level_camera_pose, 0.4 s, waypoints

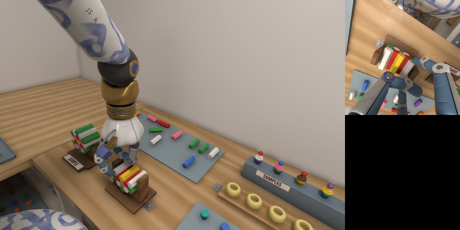R -93 355 369, 0 100 0, -78 0 63, 51, tips 0 29 102, 31 17 147, -31 17 147. Base. Camera 1252, 3 48 88, 100 -7 0
R477589342500600500422500563051t500500500i500500500m500500500 B500500500

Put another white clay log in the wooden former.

R477589342500600500422500562057t500500501i504502500m496502500
